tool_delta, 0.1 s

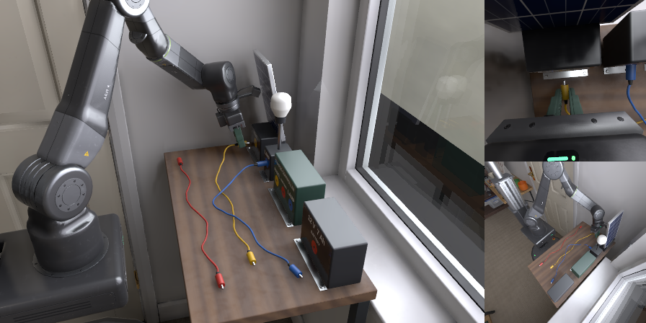R -11 611 1139, 25 97 6, 23 0 -97, 13. Camera 1464, 0 51 86, 100 1 0

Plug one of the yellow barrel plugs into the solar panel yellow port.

R505501503500500500487
